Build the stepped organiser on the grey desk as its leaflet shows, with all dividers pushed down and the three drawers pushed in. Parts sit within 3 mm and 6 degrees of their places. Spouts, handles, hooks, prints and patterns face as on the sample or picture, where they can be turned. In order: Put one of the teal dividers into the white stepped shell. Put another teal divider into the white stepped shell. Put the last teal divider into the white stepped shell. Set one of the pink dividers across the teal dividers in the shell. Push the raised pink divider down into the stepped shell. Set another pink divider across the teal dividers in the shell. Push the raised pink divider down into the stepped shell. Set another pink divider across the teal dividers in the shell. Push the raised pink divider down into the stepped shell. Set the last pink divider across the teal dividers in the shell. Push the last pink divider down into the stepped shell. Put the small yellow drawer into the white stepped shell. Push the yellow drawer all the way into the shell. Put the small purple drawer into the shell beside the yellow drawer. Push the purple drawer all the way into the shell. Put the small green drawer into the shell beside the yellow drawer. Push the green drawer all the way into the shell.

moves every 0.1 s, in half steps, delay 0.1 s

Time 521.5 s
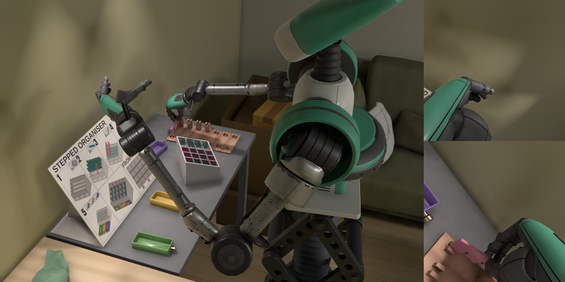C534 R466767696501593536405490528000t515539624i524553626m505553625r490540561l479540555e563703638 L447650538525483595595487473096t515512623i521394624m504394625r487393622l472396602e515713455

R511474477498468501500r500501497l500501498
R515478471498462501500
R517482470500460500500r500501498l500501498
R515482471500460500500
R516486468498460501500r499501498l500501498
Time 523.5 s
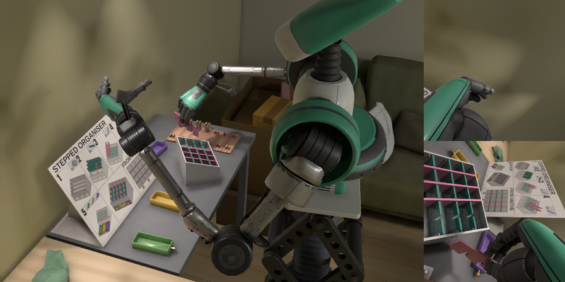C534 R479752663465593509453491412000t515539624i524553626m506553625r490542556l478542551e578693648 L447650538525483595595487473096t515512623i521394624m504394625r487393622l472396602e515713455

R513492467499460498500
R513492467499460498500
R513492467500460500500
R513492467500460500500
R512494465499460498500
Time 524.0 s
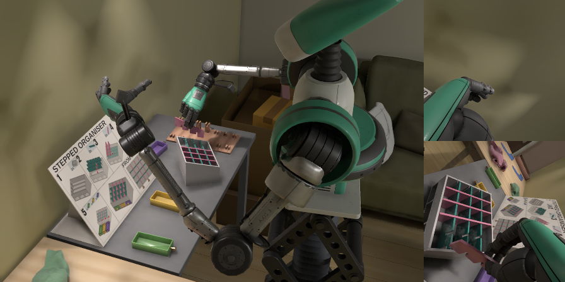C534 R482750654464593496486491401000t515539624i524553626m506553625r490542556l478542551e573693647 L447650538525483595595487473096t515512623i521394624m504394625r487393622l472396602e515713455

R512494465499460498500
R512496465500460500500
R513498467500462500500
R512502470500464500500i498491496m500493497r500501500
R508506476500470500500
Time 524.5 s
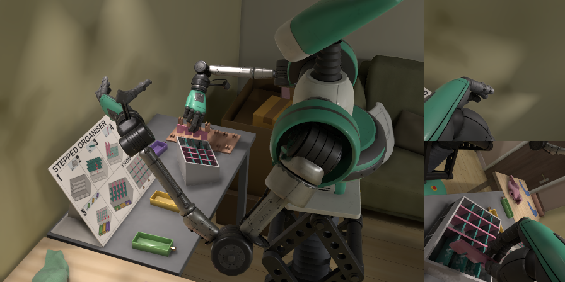C534 R485750647467593486517491402000t515539624i524553626m506553625r490542556l478542551e568694646 L447650538525483595595487473096t515512623i521394624m504394625r487393622l472396602e515713455

R506514484500480500500
R502514495499490498500
hold
hold
R500500500
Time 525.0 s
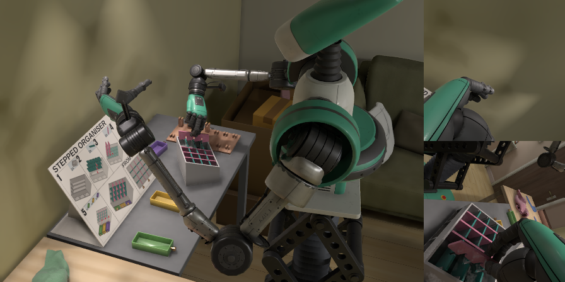C534 R486752644470594481529490405000t515539624i524552625m506554625r490543556l478542551e564695644 L447650538525483595595487473096t515512623i521394624m504394625r487393622l472396602e515713455

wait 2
R502502499499504503500
R504506500497506504500
R504510500497508504500
R503510501496506502500
R502510499498504501500
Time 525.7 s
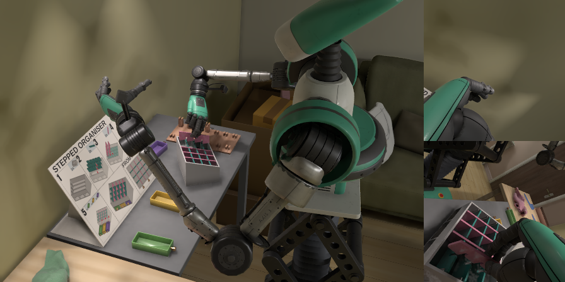C534 R486754644468593481526490404000t515539624i524552625m506554625r490543556l478542551e566696644 L447650538525483595595487473096t515512623i521394624m504394625r487393622l472396602e515713455

R502512499
R502512499
R500512500
R500512500
R500512500e496498502
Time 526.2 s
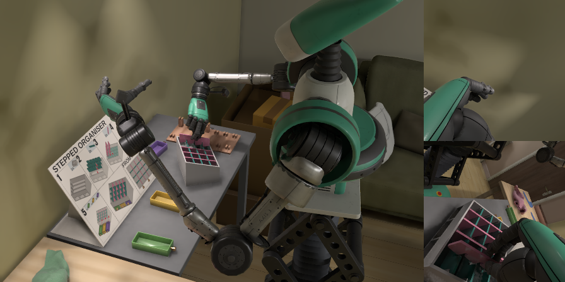C534 R486757644467592481524489404000t515539624i524552625m506554625r490543556l478542551e566697643 L447650538525483595595487473096t515512623i521394624m504394625r487393622l472396602e515713455

R500512500
R501512502m499491496
R503512501
R500512500
R500514500
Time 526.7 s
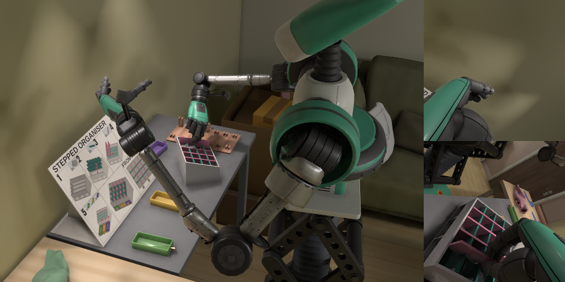C534 R486759644467592481524489404000t515539624i524552625m506554625r490543556l478542551e565697643 L447650537525483595595487473096t515512623i521394624m504394625r487393622l472396602e515713455

R500514500
R500510500
R500508500
R500510500
hold
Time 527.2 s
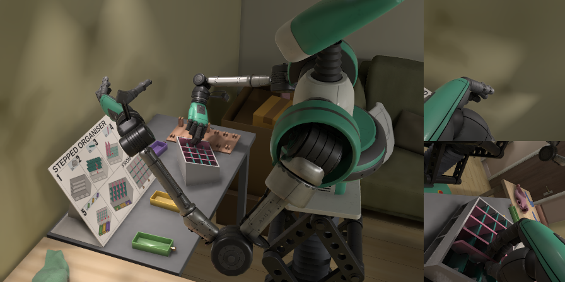C534 R486761644467592481524489404000t515539624i524552625m506553625r490543556l478542551e565697643 L447650537525483595595487473096t515512623i521394624m504394625r487393622l472396602e515713455

hold
R500506500t503513496i498494498m500494497
R500504500t501504499i499498499m500498499
Rt500499500i500501500m500501500
R500502500t500499500i500502500
Rt500498500i500502500m500502500
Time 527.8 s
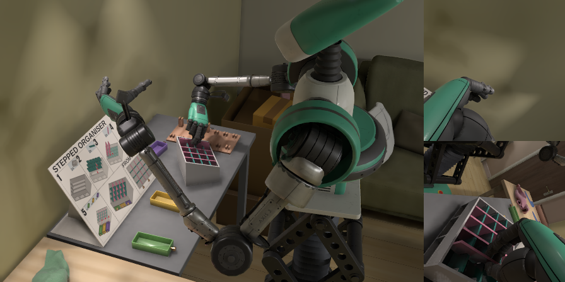C534 R486761644467592481524489404001t514537624i524553625m506554625r490543556l478542551e565697643 L447650537525483595595487473096t515512623i521394624m504394625r487393622l472396602e515713455

R500498500t500498500i500503500m500503500
R500488500t501494500i501508500m500507500r500499501l500499501
R500476500t501494500i500509500r500497503l500500503
R499466498498500501500t501497500i500506501r500498506l500499504
R501464497496500500500r500499504l501498506
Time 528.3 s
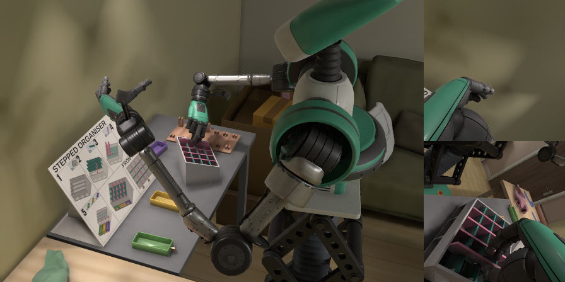C534 R486757644467592481524489404015t515531624i524562625m506561625r490540559l478542554e566696644 L447650538525483595595487473096t515512623i521394624m504394625r487393622l472396602e515713455

R500474491489500496500r500500503
R500488487482500495500r500500502l500499502
R499500485482500495500r500500502l500500502
R499506489485500496500r500500502
R501510493r500500502
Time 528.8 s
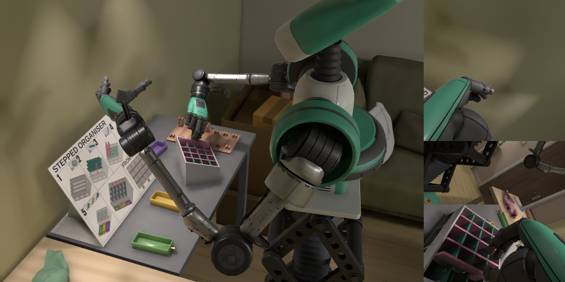C534 R486754641469591471524478405015t515532624i524562626m506562625r490540563l478540558e564697643 L447650538525483595595487473096t515512623i521394624m504394625r487393622l472396602e515713455

R500514496r500500502
R502518499r500500502l501499501
R500520500
R500524500
R499524498
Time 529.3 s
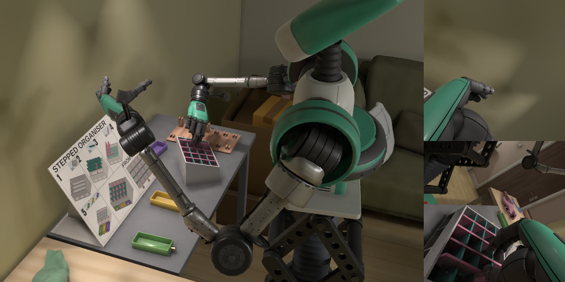C534 R487758640470590469523475406014t515533624i524562626m506562625r490540566l479539560e562698642 L447649537525483595595487473096t515512623i521394624m504394625r487393622l472396602e515713455

R499522498t500498501
R499518498
R499514498t500497502
Rt501495502
hold
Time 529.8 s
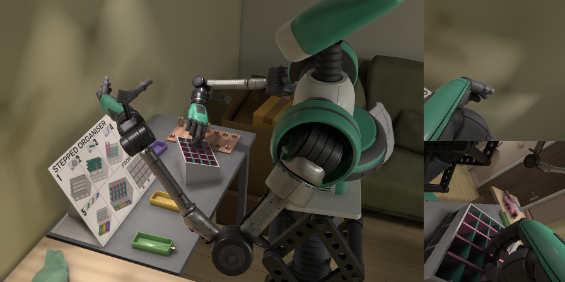C534 R487760641469590469523476406011t514536624i524562626m506562625r490540566l479539560e560699641 L447649537525483595595487473096t515512623i521394624m504394625r487393622l472396602e515713455

Rt502493502
Rt502492502
R497506495t502487502i500504500m500505500
R498492496t503479501i500510500m500510500
R497474488500504500500t503471500i500515500m500515500
R494454474504514503500t502467498i500517500m500517500
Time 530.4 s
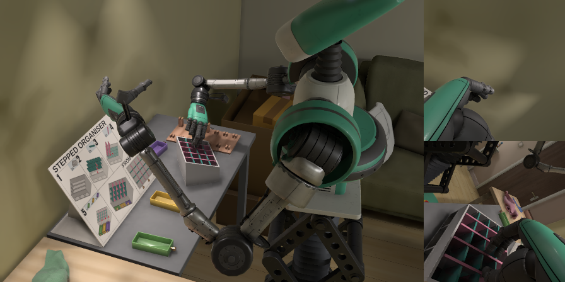C534 R486758640469590470523476406037t517518625i524571626m506571625r490540566l479539560e562699641 L447650537525483595595487473096t515512623i521394624m504394625r487393622l472396602e515713455

R493448444508524503500t499483499i500518500m500518500e578486529
R492458413511530504500t498496500
R488474392512534506500
R485488385512534506500t499504500
R484498383512536506500
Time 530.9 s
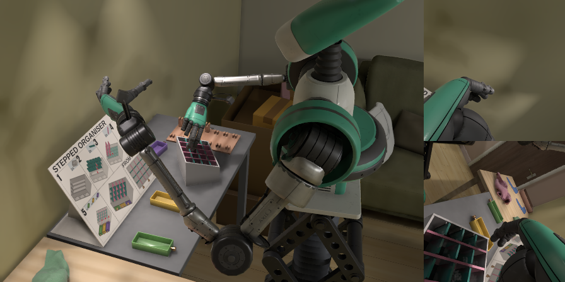C534 R483750620461591488499486401069t515504624i524588626m506588625r490540566l479539560e580696646 L447649537525483595595487473096t515512623i521394624m504394625r487393622l472396602e515713455

R483508382513536505500
R484516383513536505500
R484522383512534503500
R483532386511532504500
R483542391510526502500
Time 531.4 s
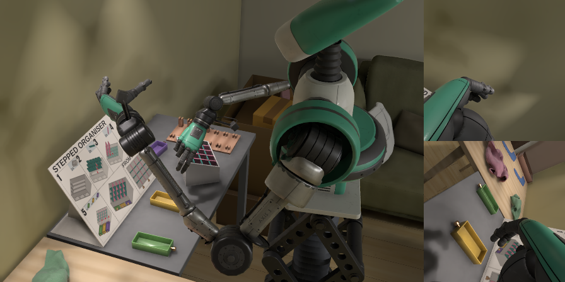C534 R479754595459591508472496404068t515505624i524589626m506589625r490540566l479539560e581699644 L447650538525483595595487473096t515512623i521394624m504394625r487393622l472396602e515713455

R486556407507518501500
R490568432
R494568459501504502500
R498554481
R502532495
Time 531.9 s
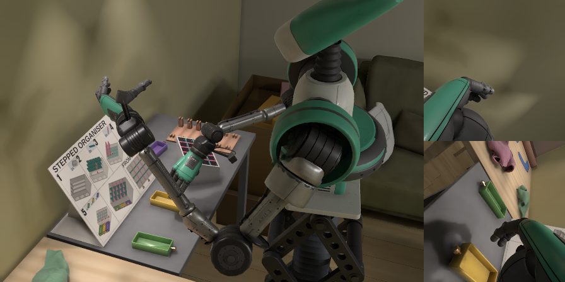C534 R476769578460590517461500408068t515505624i524589626m506589625r490540566l479539560e576713631 L447650537525483595595487473096t515512623i521394624m504394625r487393622l472396602e515713455

R502514499
hold
hold
hold
R498512501
R499524503501498502500
